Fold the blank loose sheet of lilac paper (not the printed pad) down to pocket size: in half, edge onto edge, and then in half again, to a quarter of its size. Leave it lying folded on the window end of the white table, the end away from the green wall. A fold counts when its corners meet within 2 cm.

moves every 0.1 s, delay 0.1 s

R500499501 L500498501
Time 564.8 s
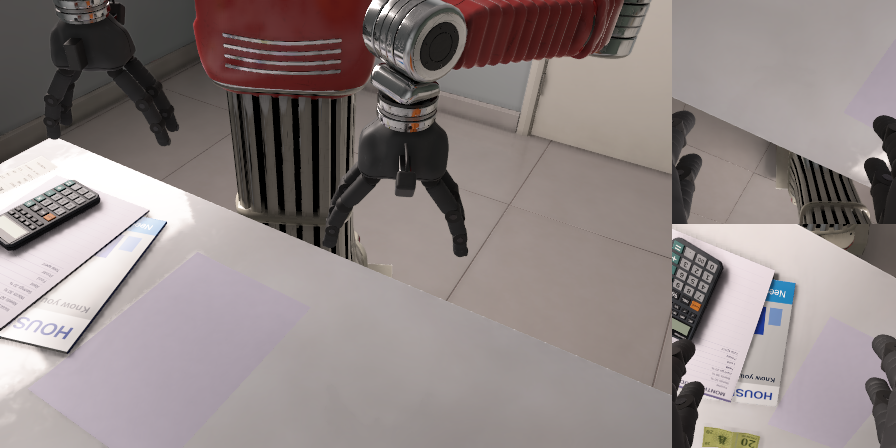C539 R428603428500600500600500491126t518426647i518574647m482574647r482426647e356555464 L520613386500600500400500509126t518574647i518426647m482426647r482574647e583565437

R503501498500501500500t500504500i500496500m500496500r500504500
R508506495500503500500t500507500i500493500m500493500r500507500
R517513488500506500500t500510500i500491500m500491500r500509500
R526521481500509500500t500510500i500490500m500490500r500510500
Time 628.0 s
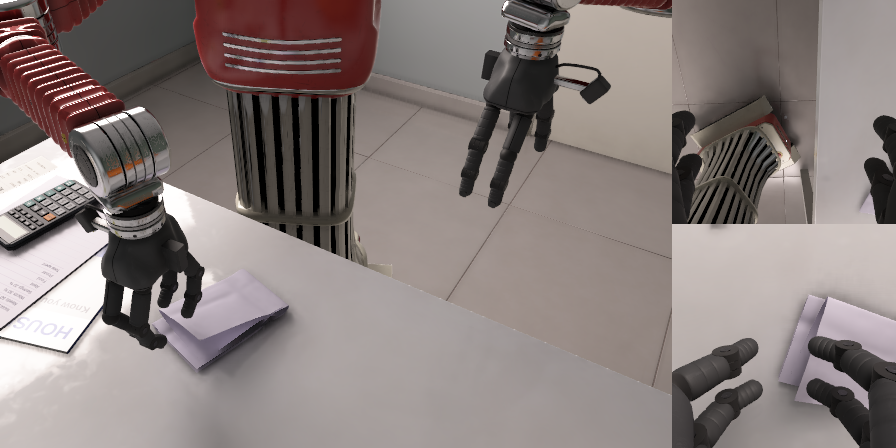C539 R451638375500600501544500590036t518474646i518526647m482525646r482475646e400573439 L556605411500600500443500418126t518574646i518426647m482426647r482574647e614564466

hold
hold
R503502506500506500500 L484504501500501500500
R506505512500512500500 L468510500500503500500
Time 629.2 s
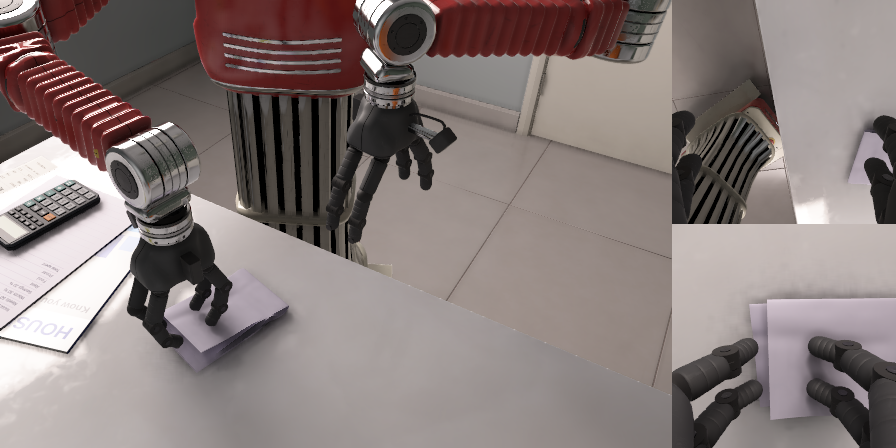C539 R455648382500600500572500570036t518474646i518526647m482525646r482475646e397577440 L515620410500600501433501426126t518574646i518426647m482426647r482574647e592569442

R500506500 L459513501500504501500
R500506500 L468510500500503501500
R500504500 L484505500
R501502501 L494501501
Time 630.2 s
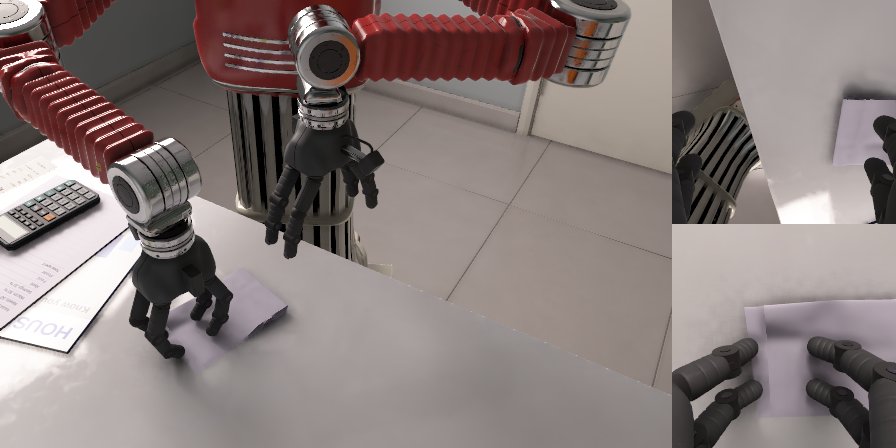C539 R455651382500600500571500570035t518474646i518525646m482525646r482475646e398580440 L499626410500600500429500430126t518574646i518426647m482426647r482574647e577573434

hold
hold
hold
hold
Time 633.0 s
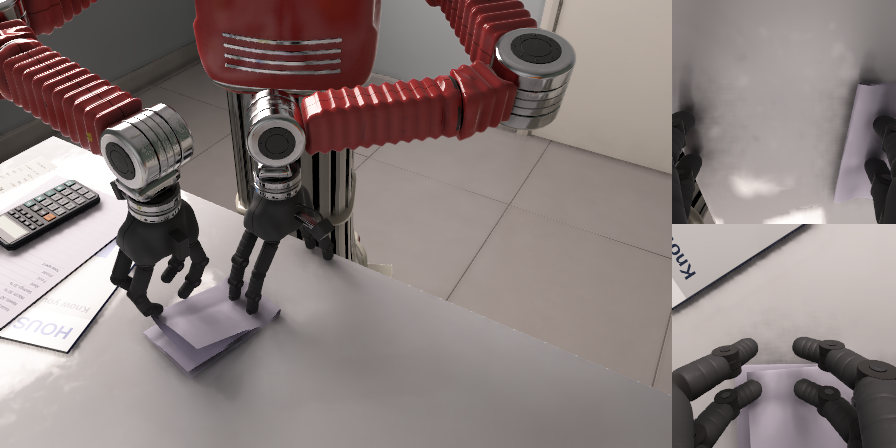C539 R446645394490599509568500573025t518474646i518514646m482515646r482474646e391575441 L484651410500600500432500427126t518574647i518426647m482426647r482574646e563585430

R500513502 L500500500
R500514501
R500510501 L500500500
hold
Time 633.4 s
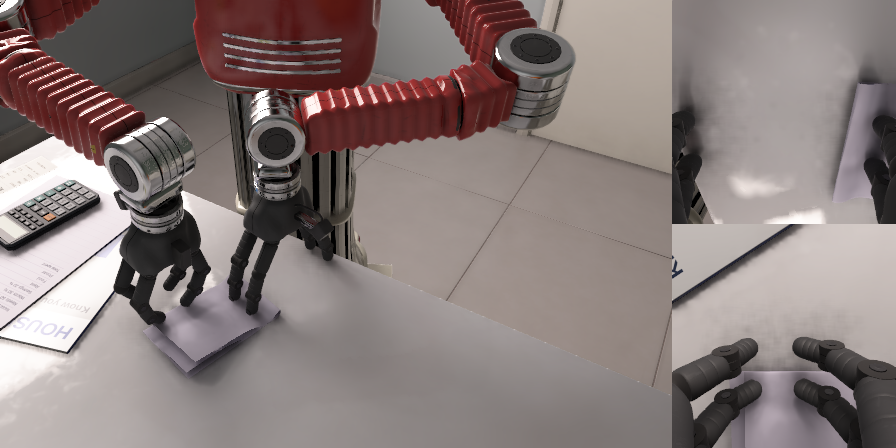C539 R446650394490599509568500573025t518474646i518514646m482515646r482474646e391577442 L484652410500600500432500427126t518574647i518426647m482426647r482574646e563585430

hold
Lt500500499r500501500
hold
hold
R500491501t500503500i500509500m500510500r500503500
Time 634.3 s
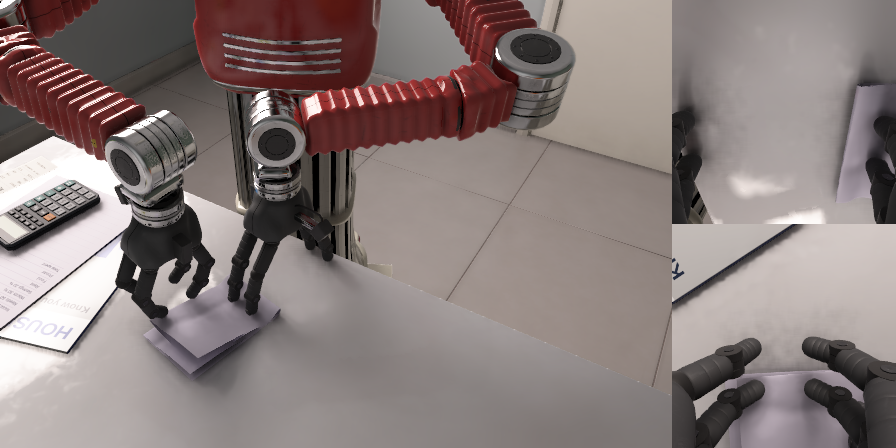C539 R448647396490599509568500573030t518476646i518522646m482525646r482477646e391576442 L484652410500600500432500427126t518574646i518426647m482426647r482575647e563585430

R506515507 Lr500498500
R501511501
R500502501
R500493501m500499501 Lr500498500
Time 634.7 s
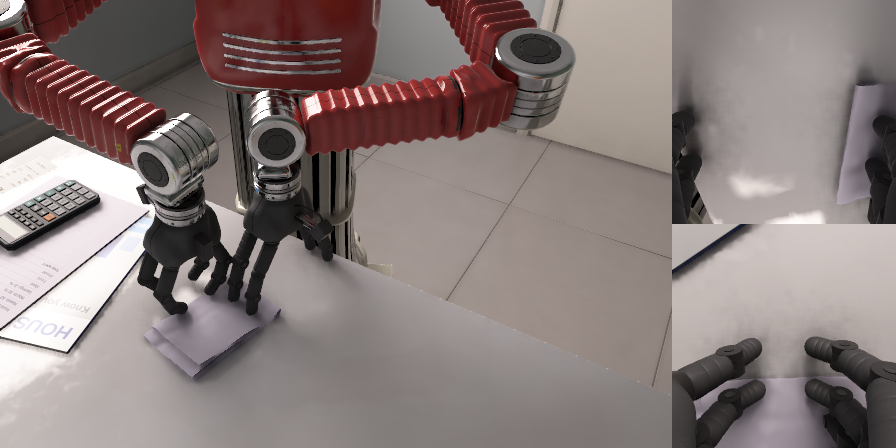C539 R452651400490599509568500573030t518477646i518523646m482524646r482477646e392579442 L484652410500600500432500427126t518574647i518426647m482426647r482575647e563585431

R499485500e499490499 L500500501
R496486496
R493495493
R494507495 Lr500499501
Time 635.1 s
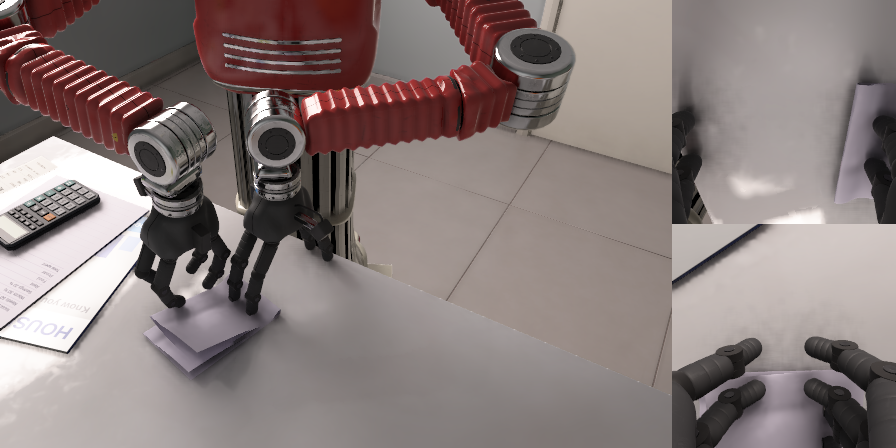C539 R451647399490599509568500573030t518477646i518523646m482523647r482477646e391576441 L484652410500600500432500427126t518574647i518426647m482426647r482574646e563585430

R498514498
R500511500
R500502500
R500493501m500501500
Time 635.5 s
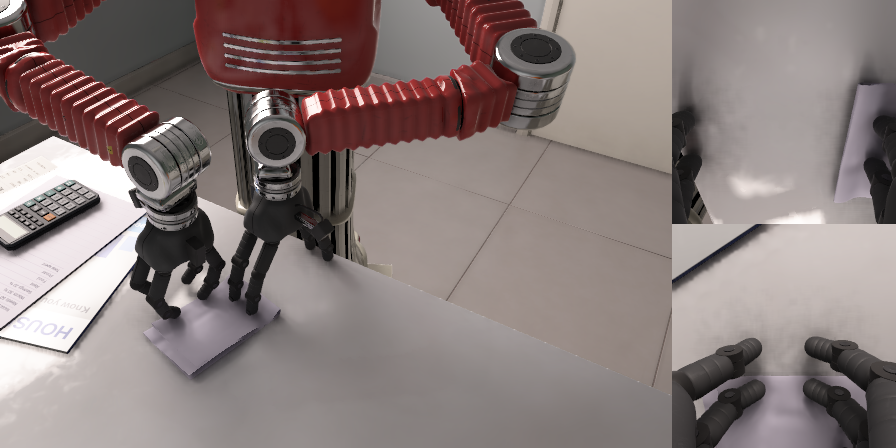C539 R450651398490599509568500573030t518477646i518523646m482523646r482477646e392578442 L484652410500600500432500427126t518574647i518426647m482426647r482574647e563585431

R499486500r500499500
R496486496
R493494493
R494506494
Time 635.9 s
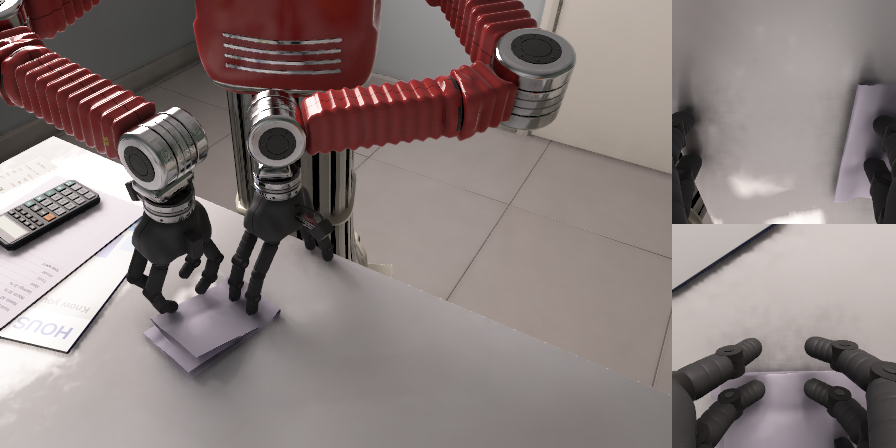C539 R449647397490599509568500573030t518477646i518523646m482523646r482476646e391577442 L484652410500600500432500427126t518574647i518426647m482426647r482574647e563585431

R498514498
R500511501
R500502501
R500493501r500501500
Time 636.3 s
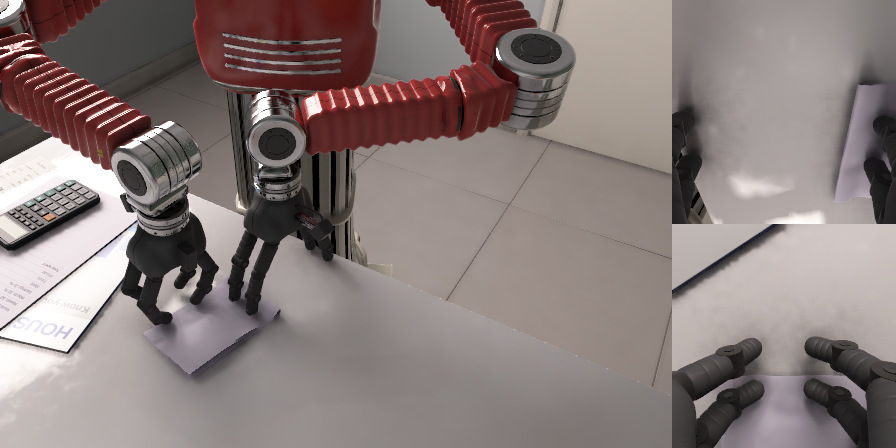C539 R448651396490599509568500573030t518477646i518523646m482523646r482476646e391579442 L484652410500600500432500427126t518574647i518426647m482426647r482574647e563585431

R499485500m500501501
R496486496
R493494493e500494499
R495507495
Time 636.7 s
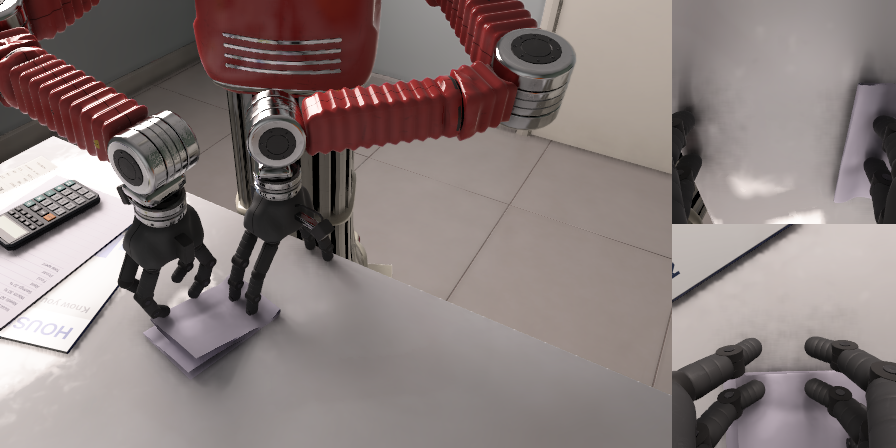C539 R447647395490599509568500573030t518477646i518523646m482524647r482477646e391577442 L484652410500600500432500427126t518574647i518426647m482426647r482574647e563585431

R498514498
R500511501
R500502500 Lr500499500
R500493500500500500500
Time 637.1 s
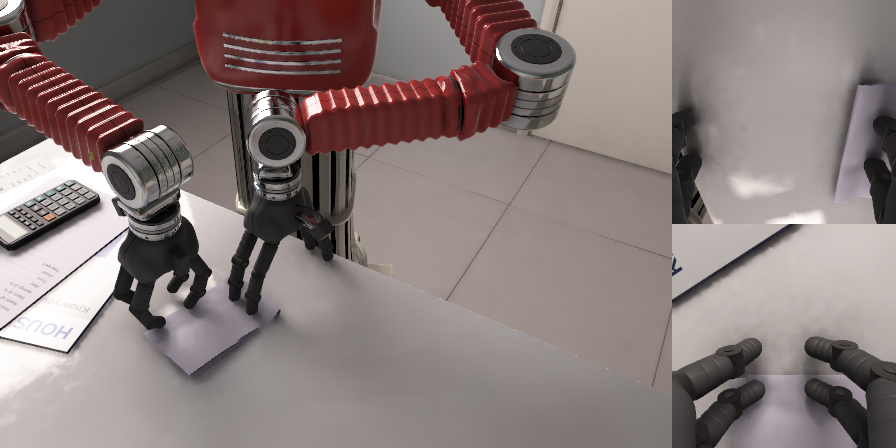C539 R446651394490599509568500573030t518477646i518523646m482524646r482477646e391578442 L484652410500600500432500427126t518574647i518426647m482426647r482574647e563585431

R500483500 Lr500499500
R499470501m500499500
R498464503 Lr500500501
R499474502 Lr500500501
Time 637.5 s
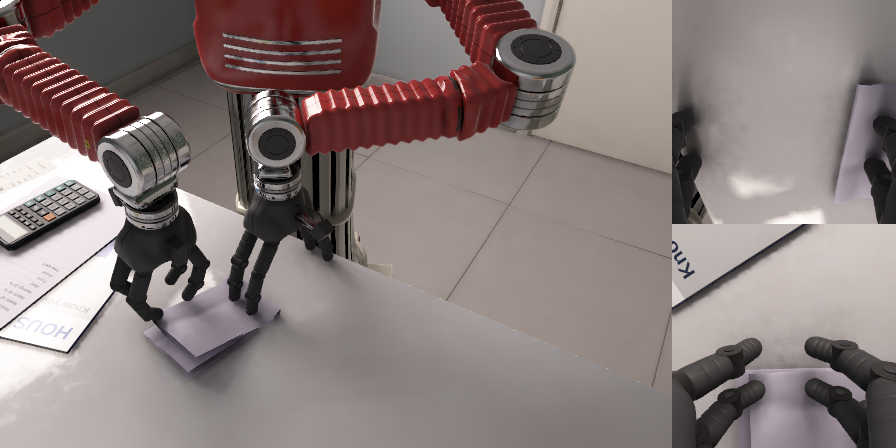C539 R446645393490599509568500573030t518477646i518523646m482524647r482477646e390575442 L484652410500600500432500427126t518574647i518426647m482426647r482574646e563585430

hold
Lr500499500
hold
R500498501
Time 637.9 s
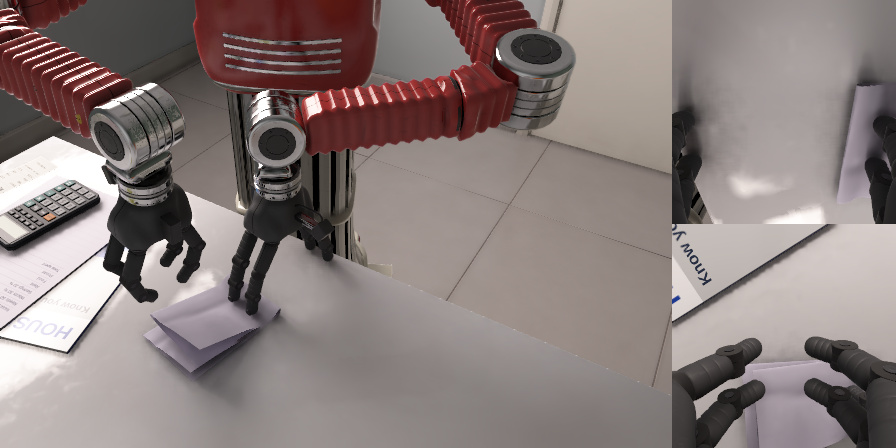C539 R445639394490599509568500573030t518477646i518523646m482523647r482477646e389572442 L484652410500600500432500427126t518574647i518426647m482426647r482575647e563585430

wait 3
L500491501r500498500
L501482500
L507474496r500499500
L515471492r500501500
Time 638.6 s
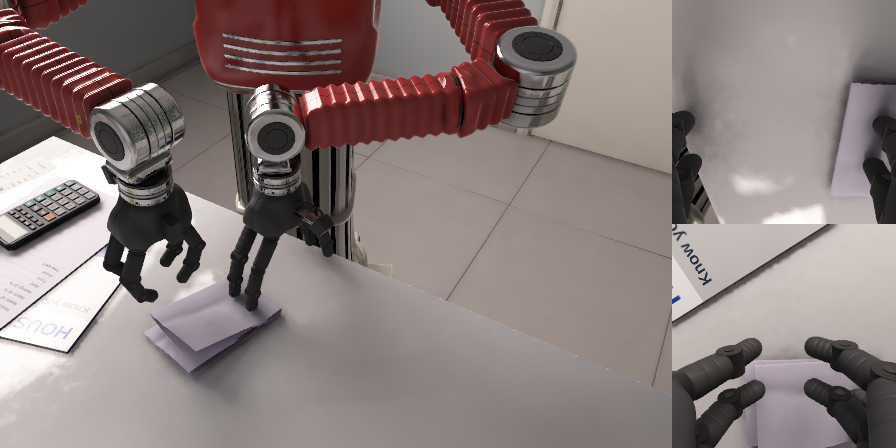C539 R445639394490599510568500573030t518477646i518523646m482523647r482477646e389572442 L484649410500600500432500427126t518574647i518426647m482426647r482573647e563584430

L527472485
L537475480r500501500
L538479480
L531482483
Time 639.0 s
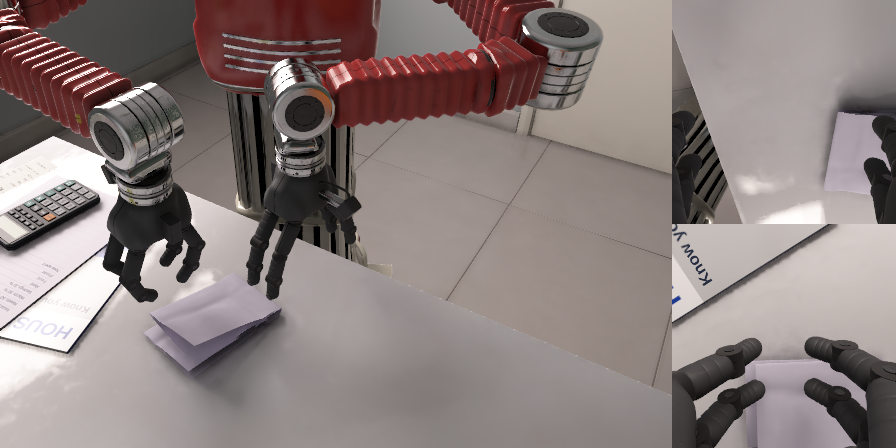C539 R445639394490599509568500573030t518477646i518523646m482523647r482477646e389572442 L494638404500600500432500427126t518574647i518426647m482426647r482574646e571578432

L518490490
L507496497
hold
hold
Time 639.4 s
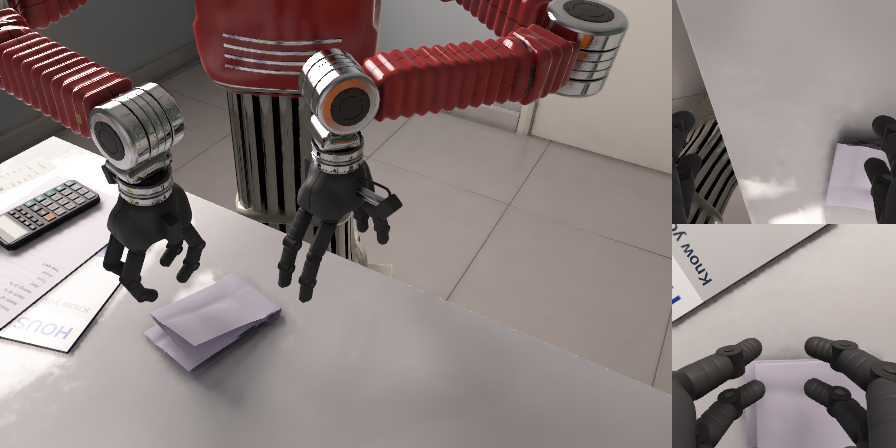C539 R445639394490599509568500573030t518477646i518523646m482523647r482477646e389572442 L503634399500600500432500427126t518574647i518426647m482426647r482574646e577576434

hold
R503499498499500499500t500501500i500499500m500498500
R506500494498500498500t500505500i500496500m500495500r500504500
R509500491498500497500i500492500m500495500r500508500
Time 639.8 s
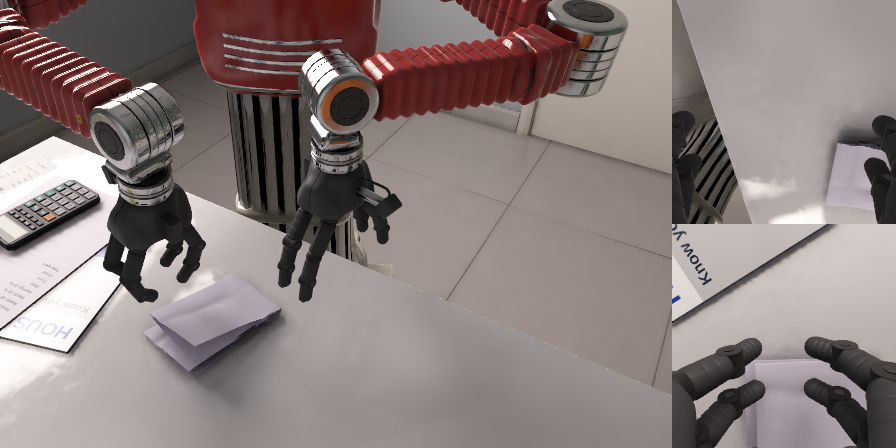C539 R446639393490599509568500573030t518477646i518523646m482523647r482477646e389572442 L503634399500600500432500427126t518574647i518426647m482426647r482574646e577576434

R510500490497500497500t500505500i500496500m500495500r500504500
R511501489497500497500t500505500i500496500m500495500r500504500
R511501489497500497500t500501500i500499500m500499500r500501500
R511501489497500497500t500508497i500487496m500487495r500513496e508499498
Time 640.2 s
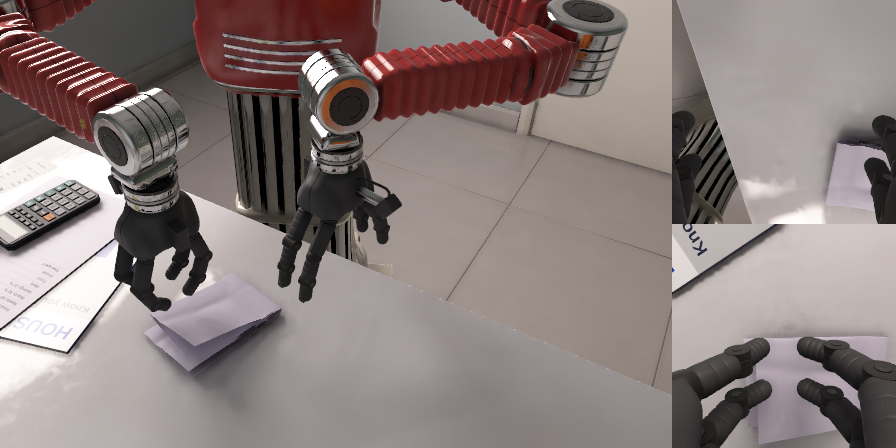C539 R450639389494600506568500573018t518483646i518517646m482517647r482482646e393573441 L503634399500600500432500427126t518574647i518426647m482426647r482574646e577576434

R510501488496500497500t500501500i500499500m500498500r500500501
R509504489496500497500i500499500m500499500r500501500
R507510492498500497500t500508497i500489495m500488495r500512495
R504517495t500500501i500501501m500502501r500500501 L498498498500504500500
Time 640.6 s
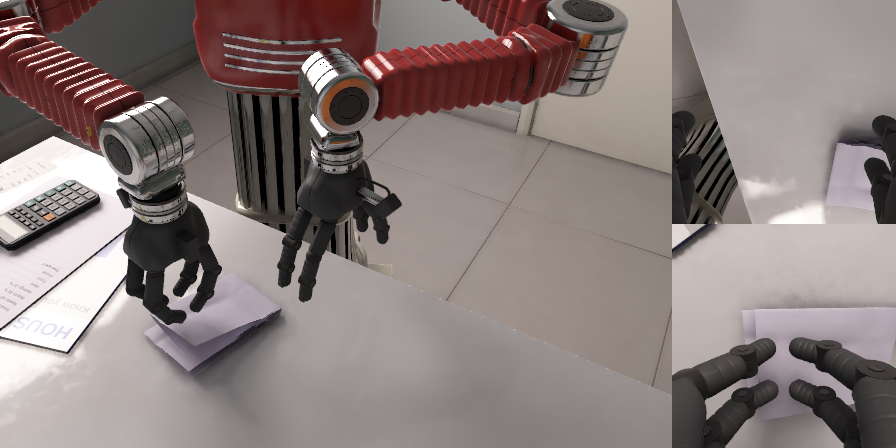C539 R454641384499600501568500573010t518486646i518513645m482512646r482486646e396574440 L503634399500600500432500427126t518574647i518426647m482426647r482574646e577576434

R501520497t500503499i500496499m500495499r500505499 L495497496500508500500
R500518499499500500500t500495502i500507504m500507503r500494503 L492495494499512500500
R499511499i500505502 L492495493499514500500
R499507501499503500500 L491495492500516500500
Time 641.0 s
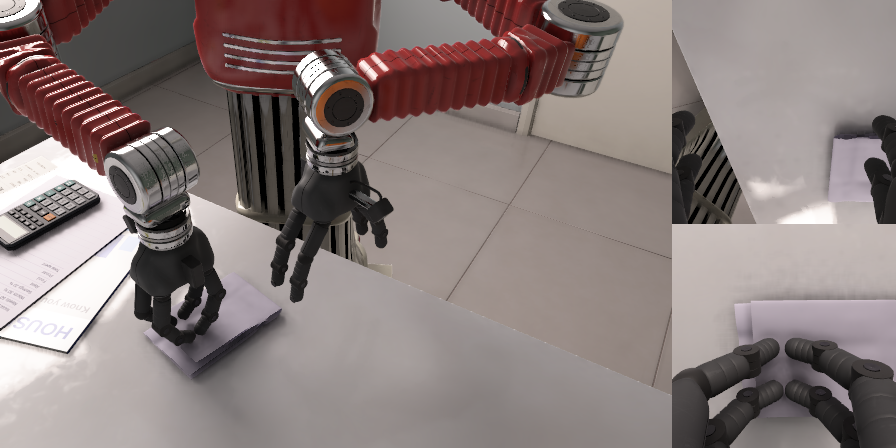C539 R455649382500600500568500573004t518489645i518509645m482508645r482491645e398578440 L501633397500600500425500434126t518574647i518426647m482426647r482574646e575575433

R497505503500507500500 L491496492500516500500
R494502506500512500500 L491495492500515500500
R492500509500517500500r500499500 L491495492500515500500
R490499510500519500500m500501500 L491495491500515500500
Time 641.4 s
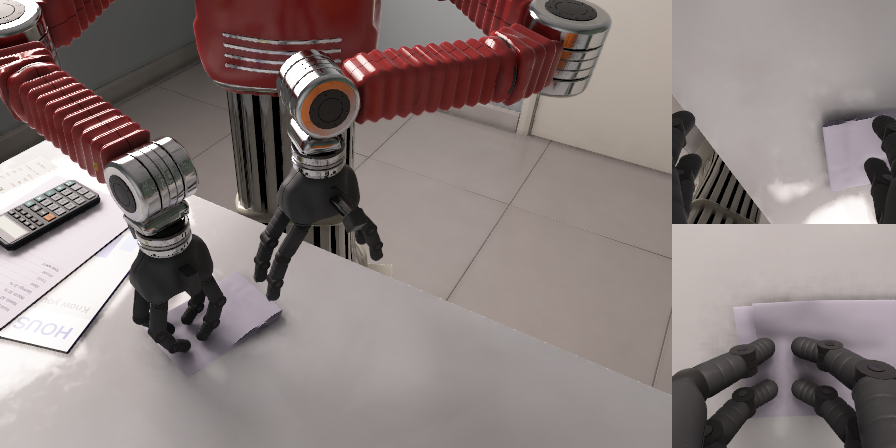C539 R454651383500600500575500566011t518486646i518513646m482513646r482487647e396580440 L497632394500600500412500453126t518574647i518426647m482426647r482574646e570574431

R490499510500520500500e486498504 L491496491499515500500
R490500510500520500500r500499500e486496504 L491496492499515500500
R490499510500520500500e487499504 L491495492500516500500
R490499510500520500500 L491495492500515500500
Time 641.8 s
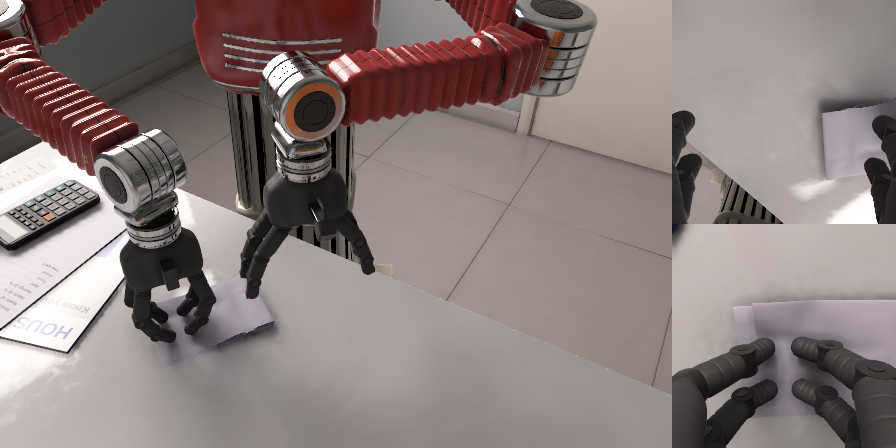C539 R450651386500600499591500543011t518486646i518513646m482514646r482487646e391579442 L493631390500600500404500473126t518574647i518426647m482426647r482574646e565573429

R490500510500520500500 L490495492500515501500
R490499510500520500500i500501501 L491495492499515501500
R490499510501519500500t500499501 L491495492499516500500
R490500510501519500500 L491496492500516500500
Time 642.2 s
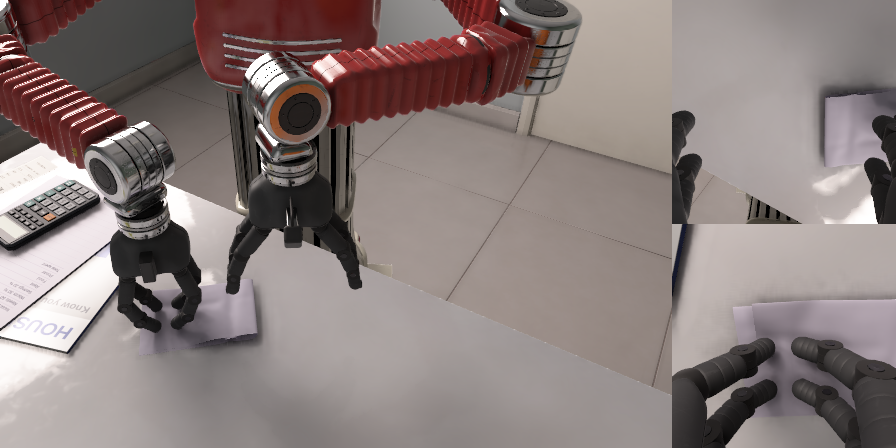C539 R446651390500600499599500515011t518486646i518514646m482514646r482486646e385580444 L490629386500600500400500496126t518574647i518426647m482426647r482574646e560572428

R491500510500519500500 L491496492500515500500
R491500510500519500500 L492496492500514500500
R490500509500518500500i500502500e488498506 L493496494500512500500
R489500507500512500500 L495497497500507500500
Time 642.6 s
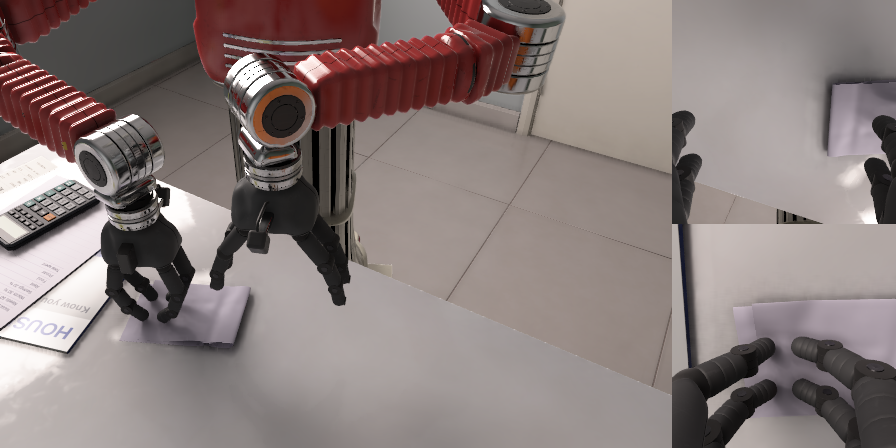C539 R442651394500600500599500487011t518486647i518514647m482514646r482486646e380581447 L486628382500600500402500518126t518574647i518426647m482426647r482574646e555571427

R489500506500506500500 L498497499499503500500
R489500505500502500500i500501501
R489500504
R492500502
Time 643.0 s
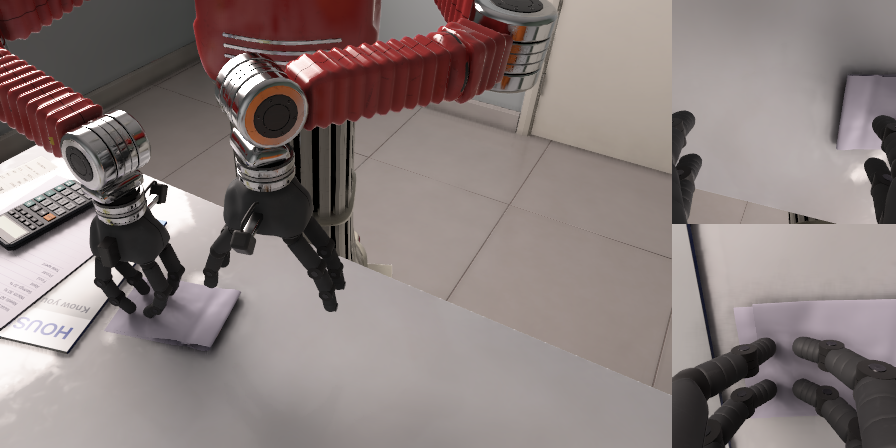C539 R438651396500600500597500475011t518487647i518514646m482514646r482486646e376580449 L485627381500600500403500525126t518574647i518426647m482426647r482574646e553571427

R496500501t501498500
R499500501
Rt500497500
hold
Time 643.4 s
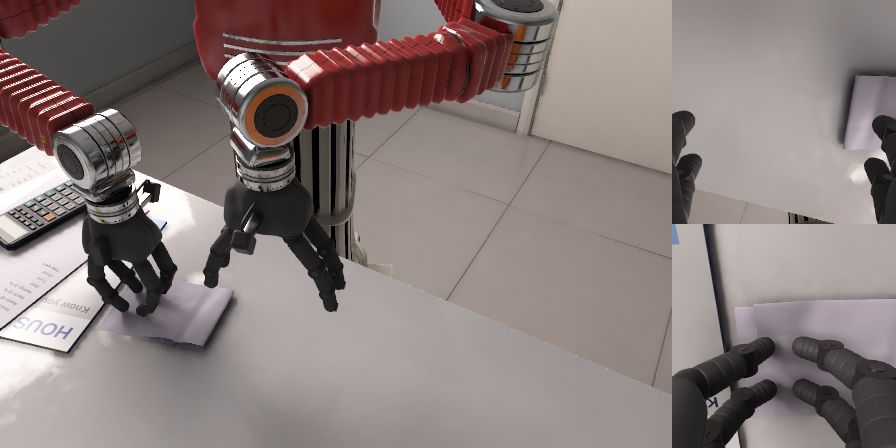C539 R436651397500600500597500475012t519486646i518514647m482514646r482486646e374580450 L485627381500600500403500525126t518574647i518426647m482426647r482574646e553571427

hold
R498500501
R497500502t500502500i500496499m500496499r500504499
R496500502t500507498i500490497m500491497r500509497
R495500502t500510496i500485494m500486494r500514494
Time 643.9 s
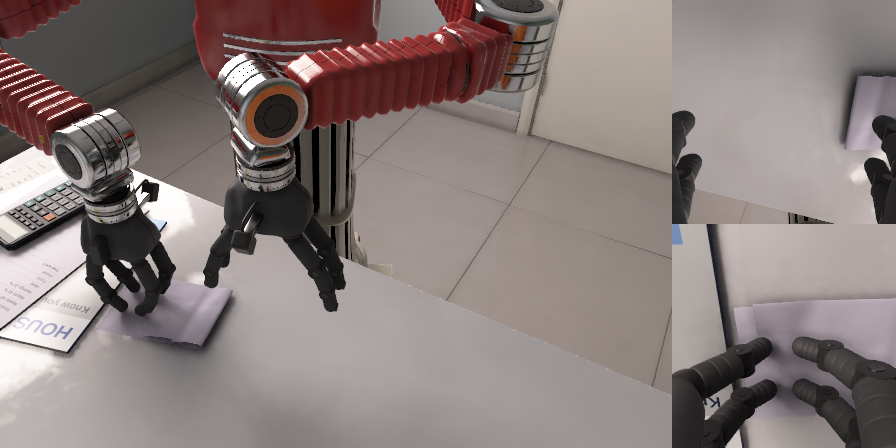C539 R435651397500600500597500475013t519484647i518514647m482514646r482487646e373580450 L485627381500600500403500525126t518574647i518426647m482426647r482574646e553571427

R495499502t500508497i500488495m500490496r500510496
R495498502t500502500i500496499m500496499r500504499
R495498501t500500501i500501501m500499501r500501501
R495499501t500499501i500502501m500500501r500500501
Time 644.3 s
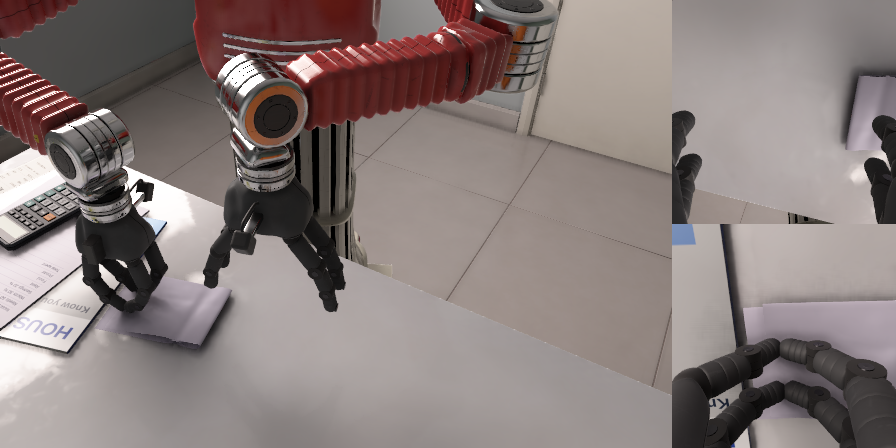C539 R433652398500600500597500475000t519491644i518504643m482506644r482494644e372580451 L485627381500600500403500525126t518574647i518426647m482426647r482574646e553571427

Ri500501501
R498499502i500501501m500500501r500500501
Rt500499501i500501501m500501501r500499501
Ri500501501
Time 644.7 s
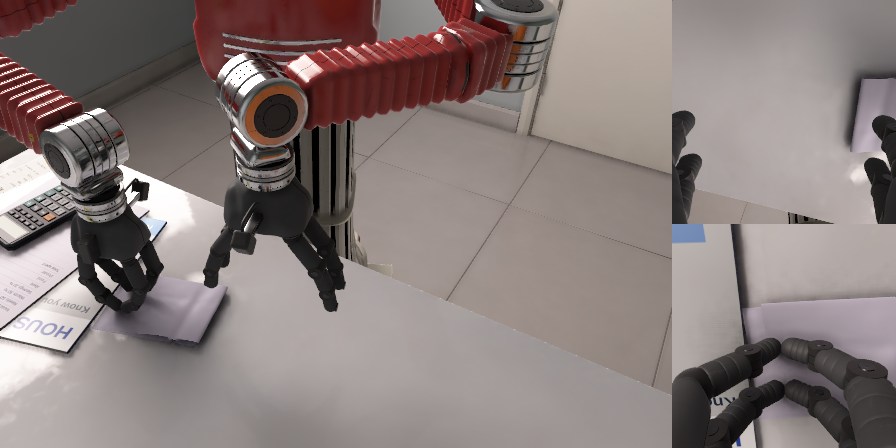C539 R431652398500600500597500475000t519491645i518506645m482507645r482493645e371580452 L485627381500600500403500525126t518574647i518426647m482426647r482574646e553571427

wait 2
R500500500
R501501500
R500501501
R498501501
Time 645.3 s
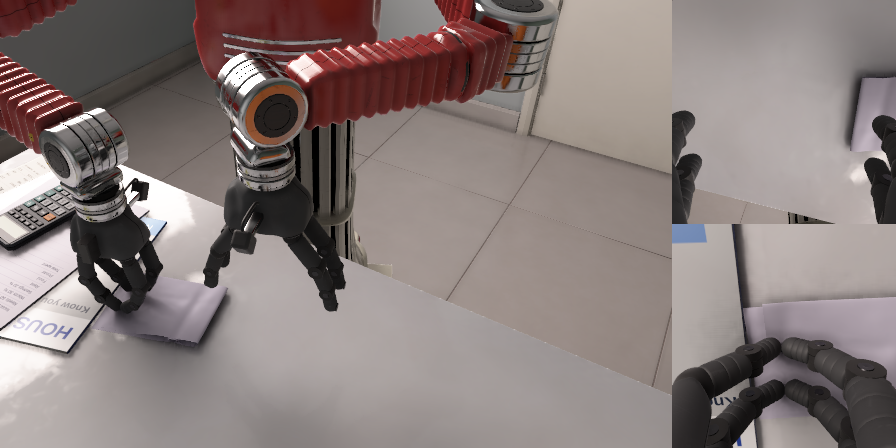C539 R431652398500600500597500475000t519491646i518507646m482508646r482493646e371580452 L485627381500600500403500525126t518574647i518426647m482426647r482574646e553571427

R497501502
R497501502
R496501502
R496501502
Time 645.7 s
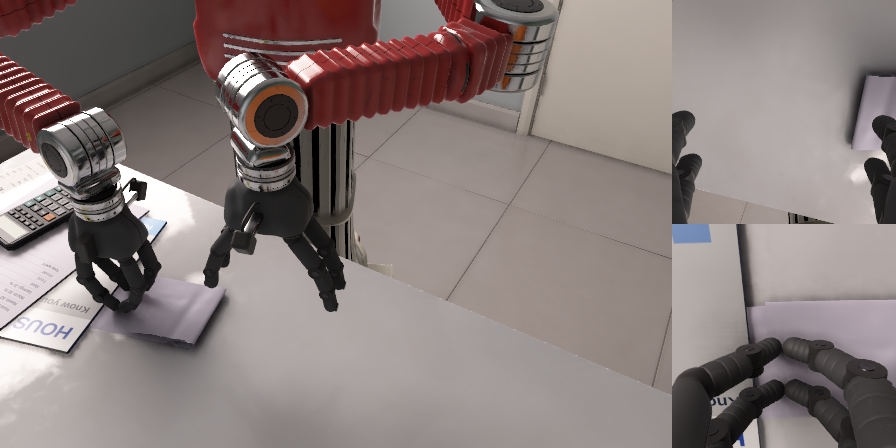C539 R431652398500600500597500475000t519491646i518507646m482508646r482493646e370580452 L485627381500600500403500525126t518574647i518426647m482426647r482574646e553571427

R496501502
R496501502
hold
hold
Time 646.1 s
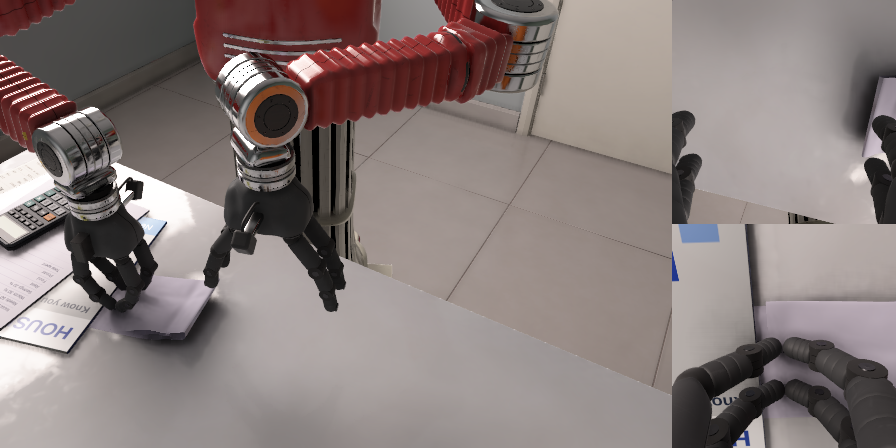C539 R429652398500600500597500475000t519491646i518508646m482508646r482493646e369580453 L485627381500600500403500525126t518574647i518426647m482426647r482574646e553571427

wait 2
R498501501
R497501501
R496501501
R496501502
hold
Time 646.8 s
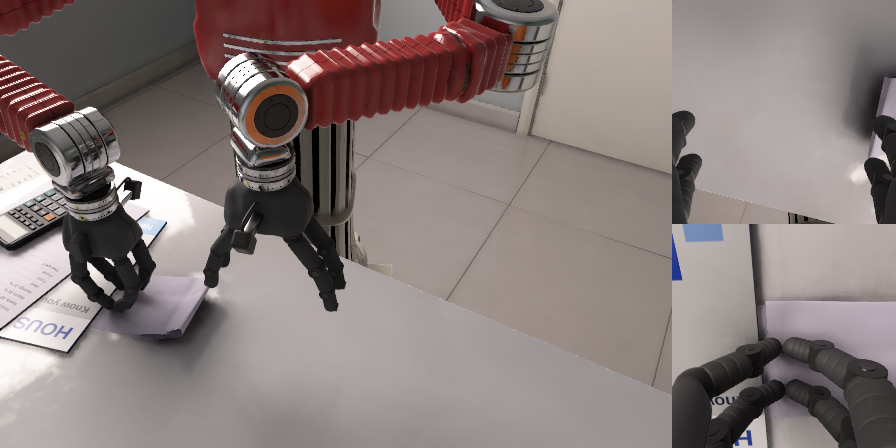C539 R429652398500600500597500475000t519491646i518508646m482508646r482493646e369580453 L485627381500600500403500525126t518574647i518426647m482426647r482574646e553571427

R498501501
hold
hold
L493507504
L485515508500500499500
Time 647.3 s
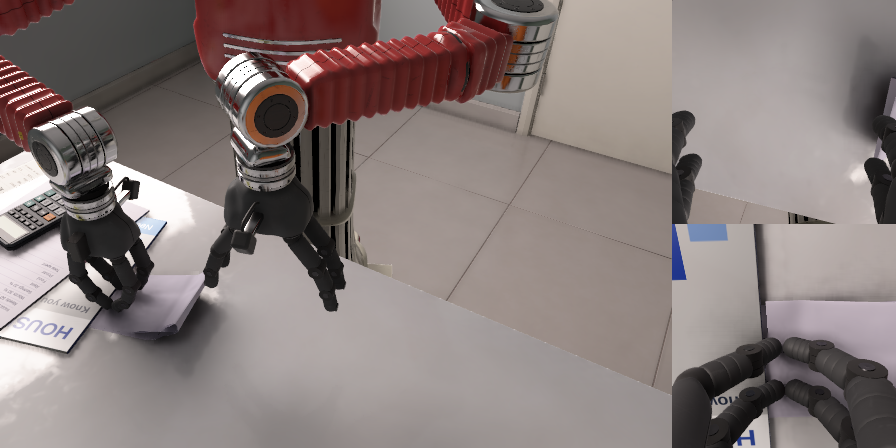C539 R428652398500600500597500475000t519491646i518508646m482508646r482493646e368580454 L485628381500600500403500524126t518574647i518426647m482426647r482574646e553571427

L480521511
L480522510
L484521508499500499500
L491518505
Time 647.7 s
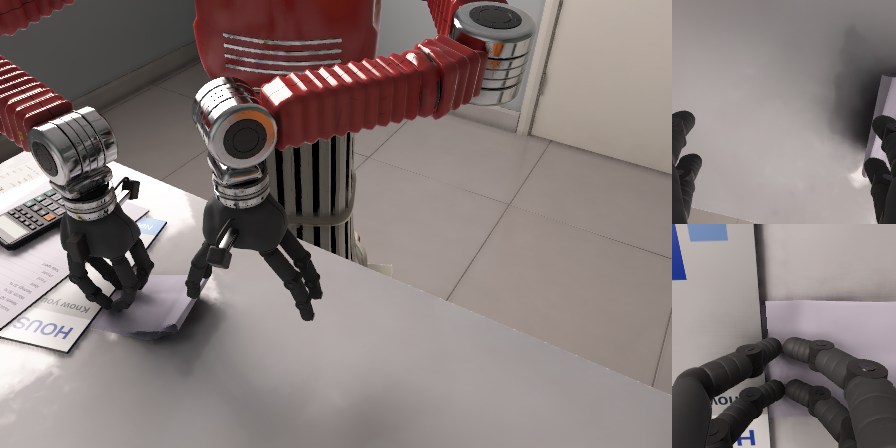C539 R428652398500600500597500475000t519491646i518507646m482508646r482493646e368580454 L477637385501600500403501525126t518574647i518426647m482426647r482574646e548575426

L498514502
L502512501
L502510500
L502509500
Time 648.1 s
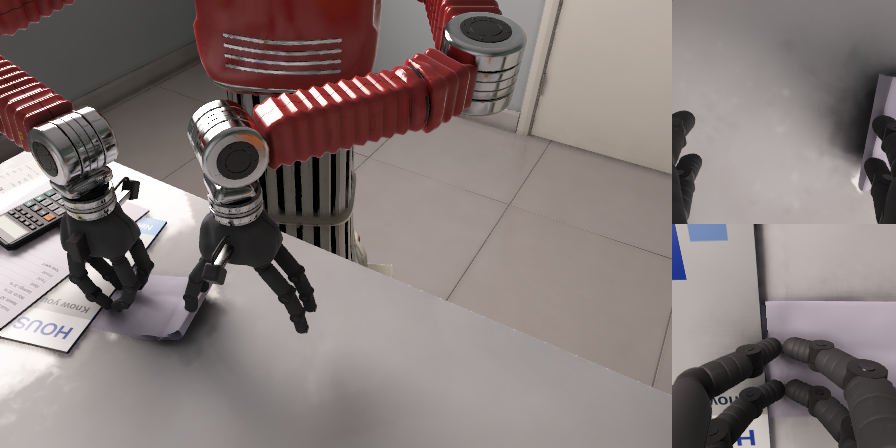C539 R428652398500600500597500475000t519491646i518507646m482508646r482493646e368580454 L476643386502600499403502525126t518574647i518426647m482426647r482574646e546578426

L502508500
L502506500
L501503500
hold
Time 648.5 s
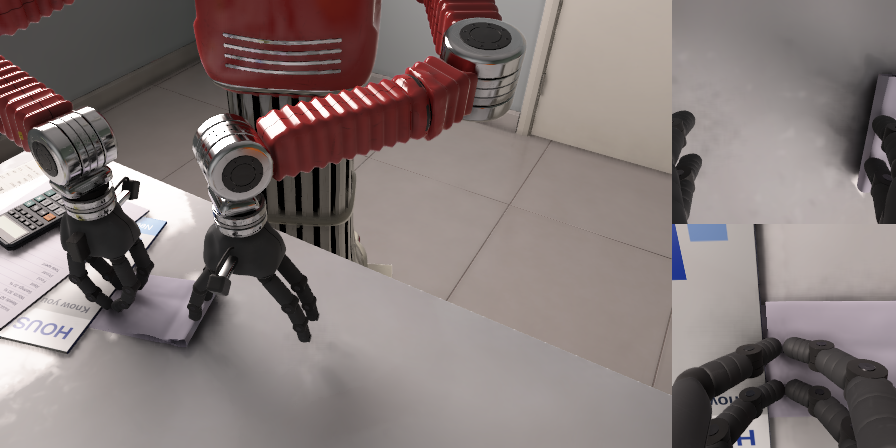C539 R428652398500600500597500475000t519491646i518507646m482508646r482493646e368580454 L476647385502600499403502525126t518574647i518426647m482426647r482574646e546580427

hold
hold
L500503501
L500507501
L499508501
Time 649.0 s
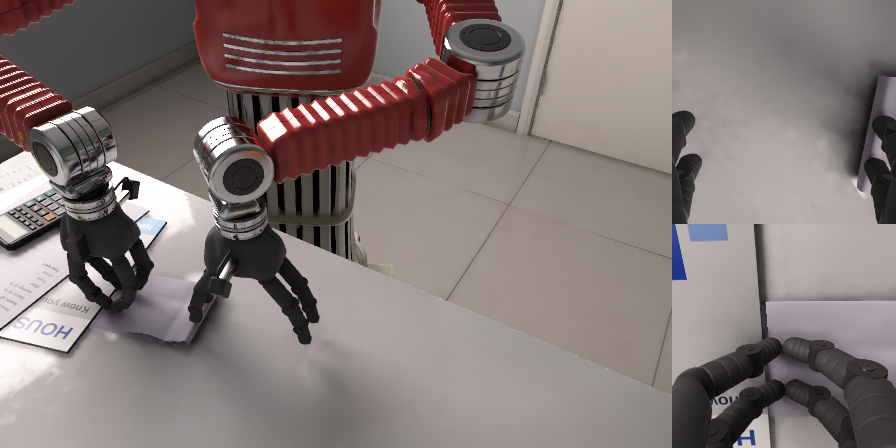C539 R428652398500600500597500475000t519491646i518508646m482508646r482493646e368580454 L476648386502600499403502525126t518573647i518426647m482426647r482574646e546581427

L499506501t500501500
L499504501
L500504500
hold
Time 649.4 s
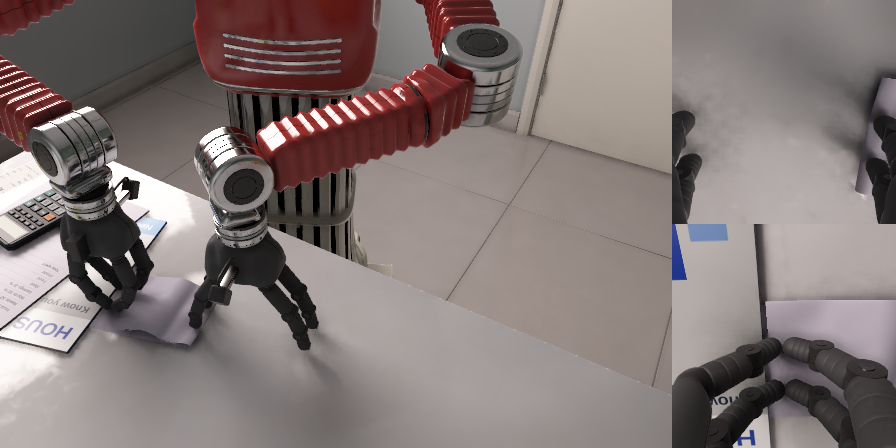C539 R428652398500600500597500475000t519491646i518507646m482508646r482493646e368580454 L476651386502600499403502525126t518575647i518426647m482426647r482575646e546583427

Lr500498501
L500500501t500499500
Lr500497501
L500498501
L501488500r500497501
L502479502
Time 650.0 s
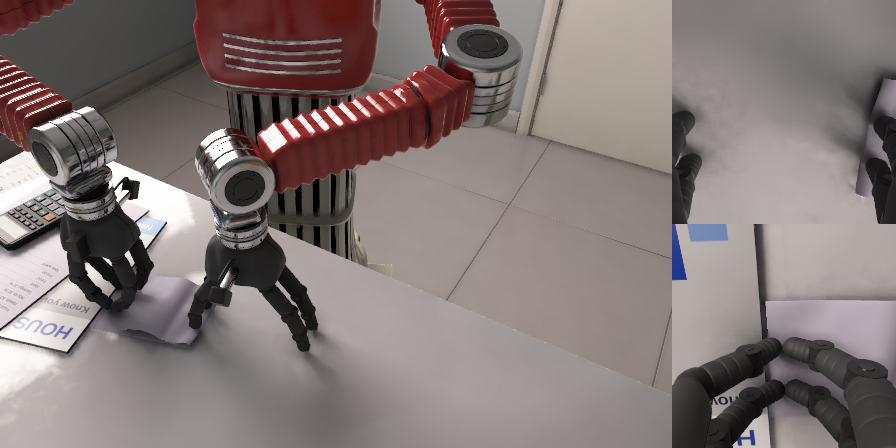C539 R428652398500600500597500475000t519491646i518507646m482508646r482493646e368580454 L476651386501600499403501525126t518574647i518426647m482426647r482575646e546583427

L504481510
L506493518r500501500
L504504514
L501511506
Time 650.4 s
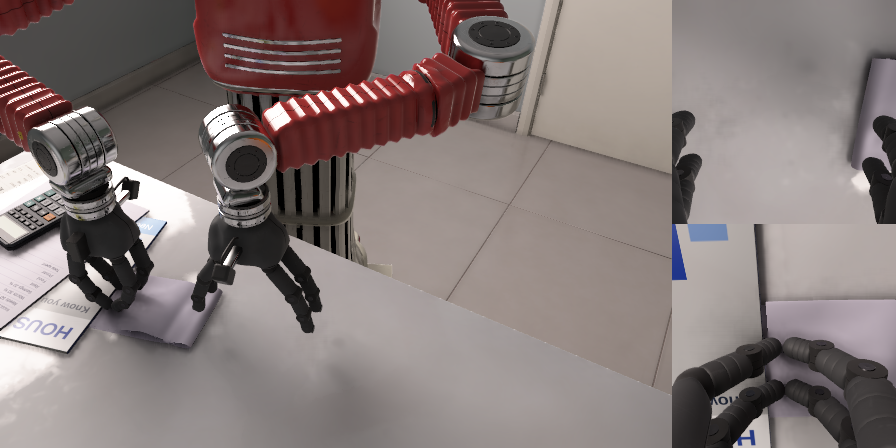C539 R428652398500600500597500475000t519491646i518507646m482508646r482493646e368580454 L478645389502600499403502525126t518574647i518426647m482426647r482573647e550580427

L499513501
L499513500
L500507500
L500500501
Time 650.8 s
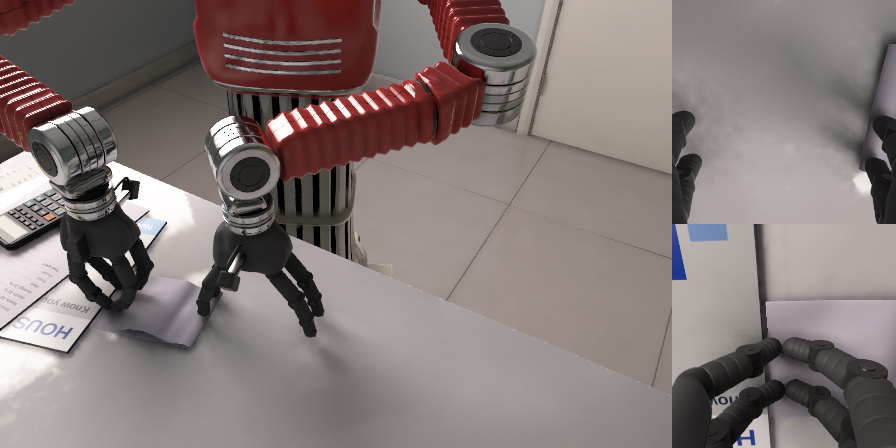C539 R428652398500600500597500475000t519491646i518507646m482508646r482493646e368580454 L478651391502600499403502525126t518574647i518426647m482426647r482575646e550583427

L501488501
L500479497r500498501
L495482480
L491492466
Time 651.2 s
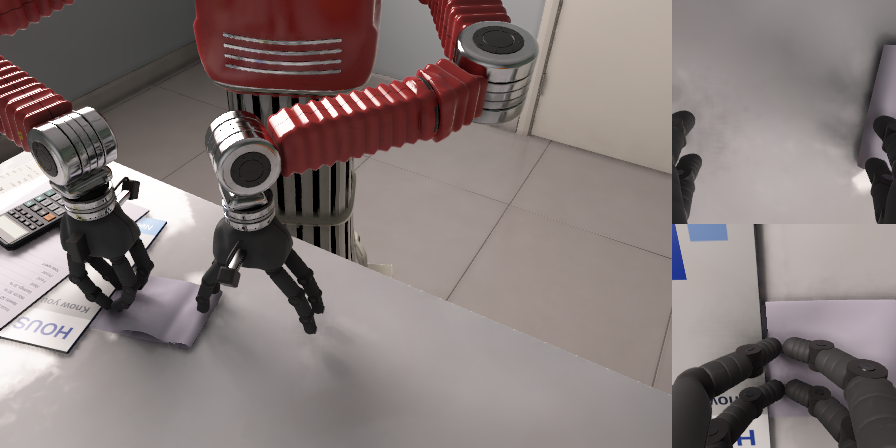C539 R428652398500600500597500475000t519491646i518507646m482508646r482493646e368580454 L478647390502600499403502525126t518574647i518426647m482426647r482574647e550581427

L492504474
L497510490
L500513499
L500513501
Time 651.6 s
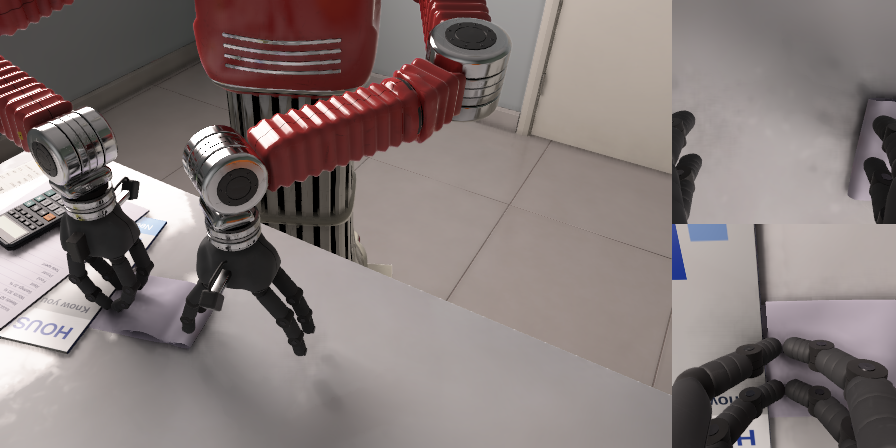C539 R428652398500600500597500475000t519491646i518507646m482508646r482493646e368580454 L475648380502600500403502525126t518574647i518426647m482426647r482574647e542581427

L499508501
L500500501
L501488501
L502477500
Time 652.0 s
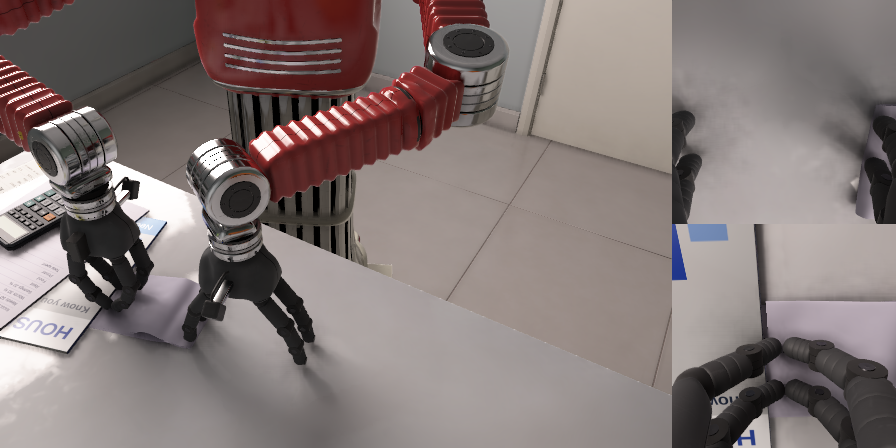C539 R428652398500600500597500475000t519491646i518508646m482508646r482493646e368580454 L475651380501600499403501525126t518574647i518426647m482426647r482574647e542583427

R504501500 L509472496500500500500
R509500499 L517473493
R513499498 L522474491501500501500
R513497498 L522475492
